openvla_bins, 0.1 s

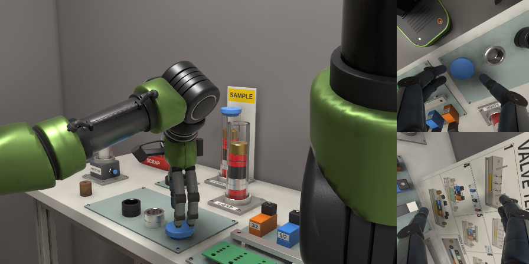R 283 29 666, 34 55 77, 63 -74 25, 126, tips 0 -75 146, 12 74 147, -12 74 147. L -34 144 714, 0 98 20, -25 -20 95, 60, tips 0 39 145, 12 -38 146, -12 -38 147. Camera 335, 0 -98 -20

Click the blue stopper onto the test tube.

128 128 128 128 128 128 255 128 128 128 128 128 128 128 128 128 128 130 128 128 128 128 123 128 128 128 128 128 128 128 128 128
